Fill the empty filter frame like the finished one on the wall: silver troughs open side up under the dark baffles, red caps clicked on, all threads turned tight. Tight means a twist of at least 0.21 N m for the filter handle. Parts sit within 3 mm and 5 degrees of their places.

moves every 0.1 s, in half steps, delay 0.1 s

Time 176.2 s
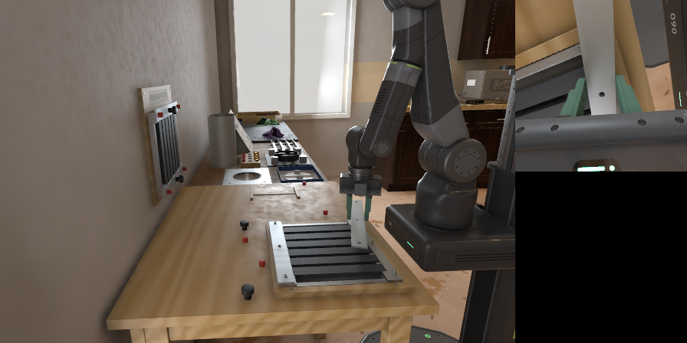C517 R573604467500600501598500480037e590456453

R544500425498472499500
R531500447498480499500
R518500466498488499500
R507500482
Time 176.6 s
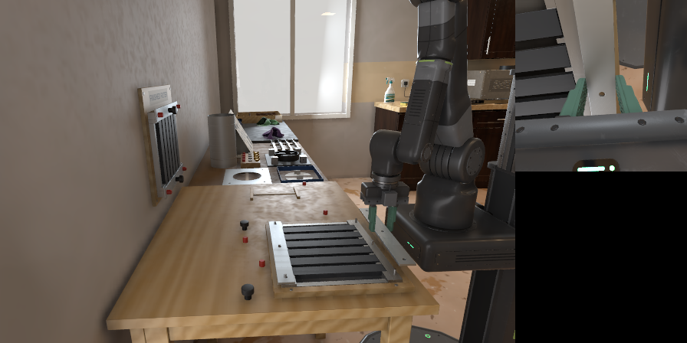C517 R583604451500600501600500503037e597455441

hold
hold
hold
hold
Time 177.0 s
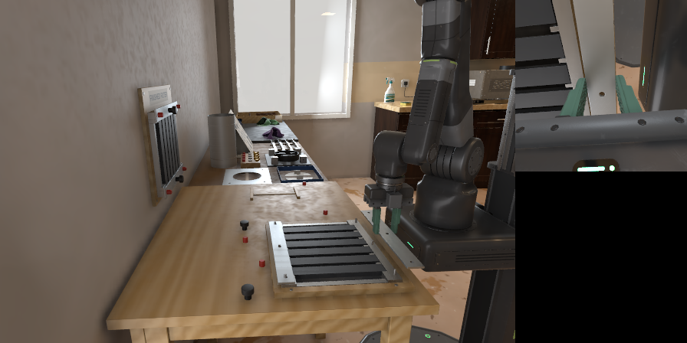C517 R583605448500600500600500505037e598455439

hold
R499500502
hold
hold
hold
